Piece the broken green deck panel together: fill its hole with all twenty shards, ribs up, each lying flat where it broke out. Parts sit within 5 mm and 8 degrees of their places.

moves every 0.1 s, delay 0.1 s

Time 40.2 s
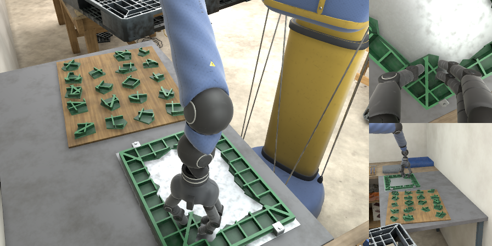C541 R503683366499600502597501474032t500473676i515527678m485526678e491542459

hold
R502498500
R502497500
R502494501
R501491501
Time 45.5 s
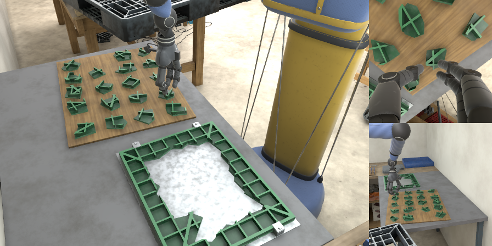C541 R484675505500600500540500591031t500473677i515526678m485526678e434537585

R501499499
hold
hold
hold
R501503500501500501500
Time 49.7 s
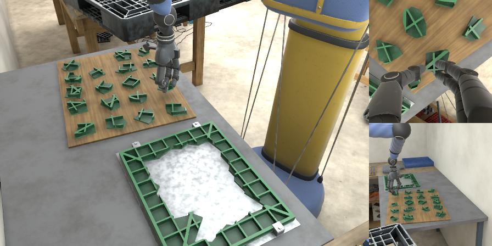C541 R483671504500600500539500592021t500477676i515520677m485522678e434535584

R501493461501493500500e499495462
R500496454501490500500e500496455
R500498449500488500500e502497454
R500498449500487500500
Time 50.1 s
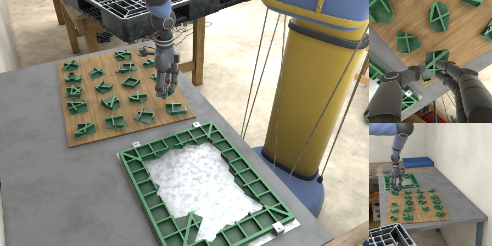C541 R483669487500600501529499596021t500477676i515520677m485522678e433533567

R500497449499486500500
R501498449499486500500
R500499449500485500500e509499455
R500498448500485500500e510497456
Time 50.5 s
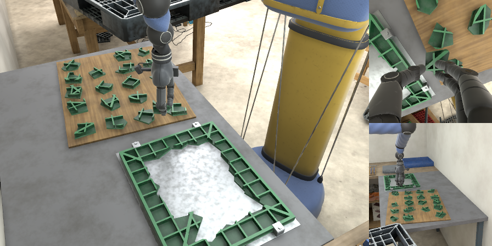C541 R482668464501600502508498600021t500477676i515520677m485522678e436532546

R500498449500486500500e512498457
R501498449500486500500
R501499450499487500500
R500499453499489500500
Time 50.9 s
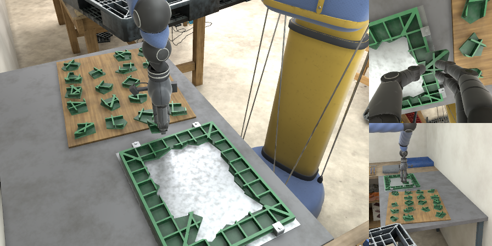C541 R481669441501600503485497599021t500477676i515520677m485522678e442531524

R500501459499491500500
R501503466500493500500
R501507472500495501500
R501510479499496501500e510507480
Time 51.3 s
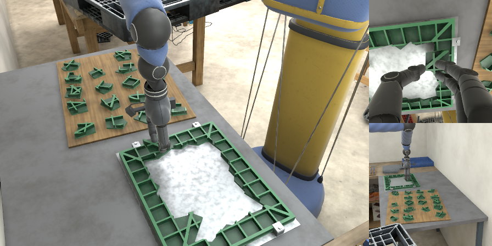C541 R481670422502600503471497596021t500477676i515520677m485522678e448532509

R501511488t500509497m500491497e506506487
R501509495499499500500e503507493
R501507500e500509498
R501504501
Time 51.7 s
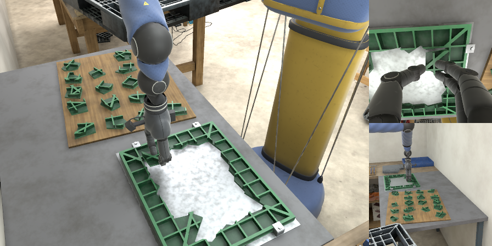C541 R480675416501600503467498594021t500477676i515520677m485522678e452534503

R501501500
R501500499
hold
hold
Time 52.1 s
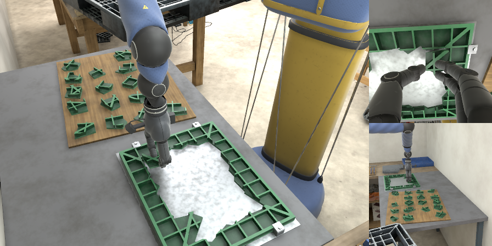C541 R480676416501600503467498594021t500477676i515520677m485522678e452536503

hold
R502501500500500501500
R502503500
R502503500500500501500
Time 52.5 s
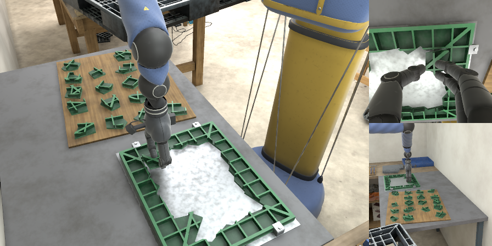C541 R481677416501600503467498594021t500477676i515520677m485522678e452536503

R502503500
R502504500
R502505500
R502506501
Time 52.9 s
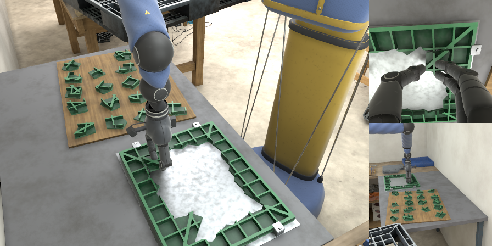C541 R481680416500600502467498594021t500477676i515520677m485522678e452537502

R502506501
R501505500
R501504500
R501502500
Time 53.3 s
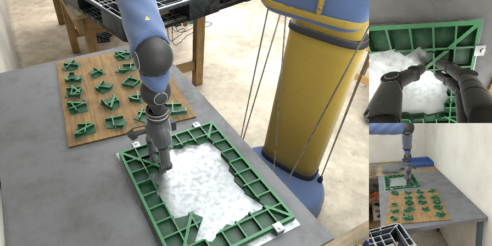C541 R481683416500600503467498594021t500477676i515520677m485522678e453539501

R501501501
R500500501
R499500501
hold
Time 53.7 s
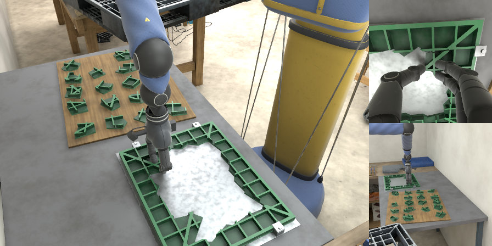C541 R480683416500600503467498594021t500477676i515519677m485521678e453540502

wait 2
R500500500t500505499i500498500m500495499
R499500500t500499500i500499500m500499500
R499499500t500498500i500502500m500502500
R500498500t500497500i500503500m500503500
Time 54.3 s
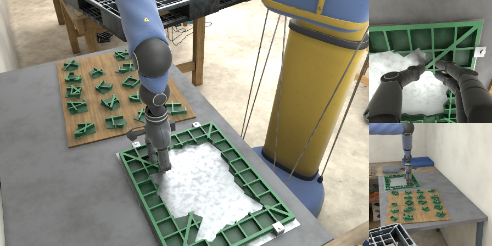C541 R480683416500600503467498594022t500476677i515520678m485521678e452540502

R500495500m500503500
R501491500i500502500
R501488500
R502487501i500502500
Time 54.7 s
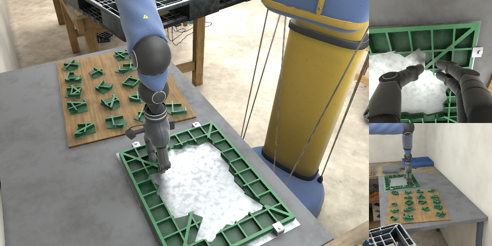C541 R479681416500600502467498594027t500473677i515523678m485524678e452539502

R502488501
R501490500i500502500m500501500
R501493500
R501496500
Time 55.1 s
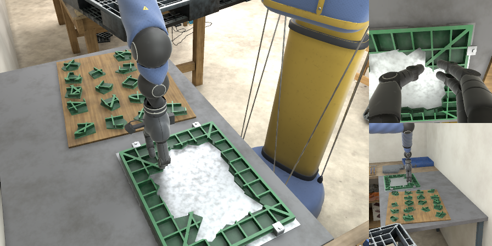C541 R479677416500600502467498594029t500473677i515524678m485525678e452536503

R501497500
hold
hold
hold
R501492502t500502499m500499500
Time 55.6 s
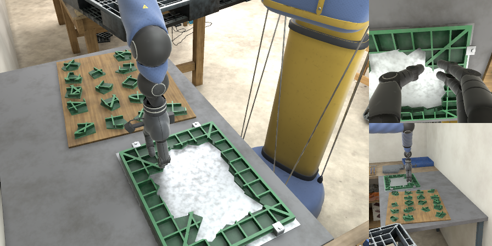C541 R479676416500600502467498594029t500474677i515525678m485525678e451536503

R500486507500502500500t500505499i500498500m500497500
R497483517500504500500t500503500
R495486528500506500500t500501500i500499500m500499500
R491490538500508500500t500504499i500497499m500497499
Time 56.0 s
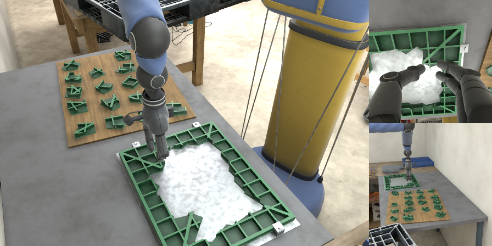C541 R478672420500600502470498595024t500477676i515524678m485523678e449533508

R489494545500509500500t500501500i500500501m500499500
R488497548500511500500t500503499i500498500m500497499
R488499550500513500500t500505498i500496499m500496499e484497546
R488499551501514500500t500499500i500499500m500500501
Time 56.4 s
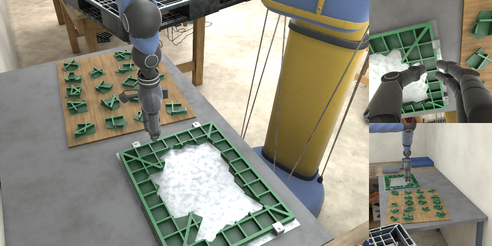C541 R474669439500600501484499599021t500479676i515523678m485522678e441531526

R488498550501514500500t500497501m500501501
R489499551500515500500i500501501
R488499551500516500500
R488499551501516500500e493501553
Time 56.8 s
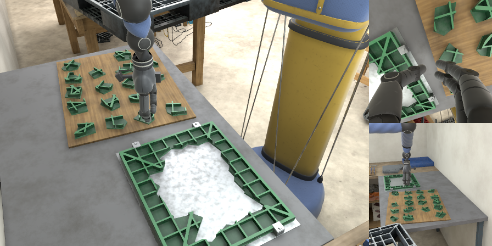C541 R468669461500600501506499600021t500478676i515521678m485521678e435531549

R488499550501517500500e496502551
R488499550500517500500
R488499551500517500500
R488499552500517500500e503502556
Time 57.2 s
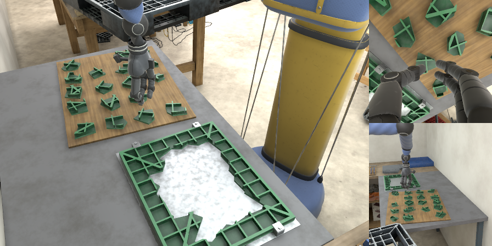C541 R462669484500600500531499595021t500477676i515521678m485521678e433532574

R488499551500517500500e506500556
R488498549500516500500e508502555
R488498550501516500500e511503555
R487498549501516500500e514504555
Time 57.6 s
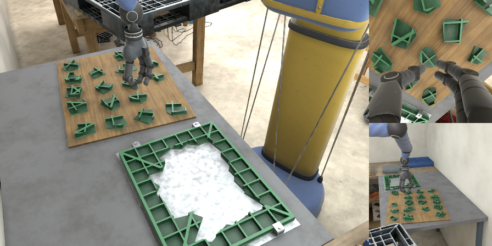C541 R456669507501600500555500583021t500477676i515521678m485521678e436532600

R488499550500515500500e517504557
R488499550500514501500e520503555
R488499550501514501500e521505553
R489499548501512500500e522505551
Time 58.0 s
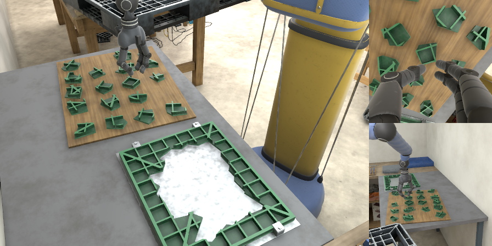C541 R450669530500600500573500568021t500477676i515521678m485521678e444533625

R489499547501511500500e524504548
R491499541500509501500
R492501536500507501500
R494503529501505500500
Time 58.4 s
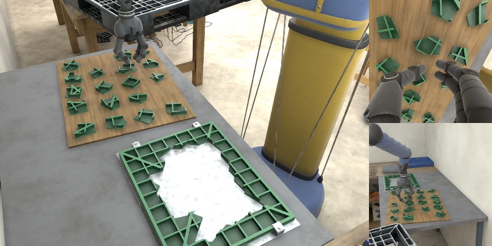C541 R445669550500600500584500554021t500477676i515521678m485521678e454535646

R495505523501504500500
R497507514500503501500
R499507507
R500506502
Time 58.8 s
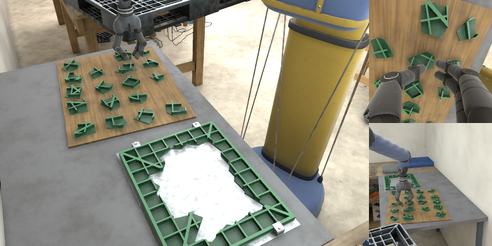C541 R442672561500600500587500549021t500477676i515521678m485521678e460537655

R501504500
R502502500
hold
hold
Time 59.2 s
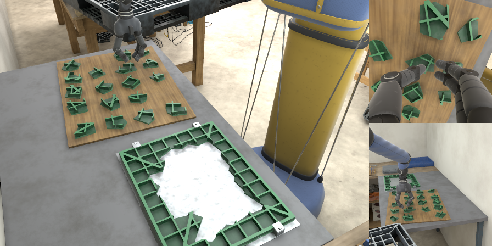C541 R442675562500600500587500549021t500477676i515521678m485521678e460537655

hold
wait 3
R501499499
hold
hold
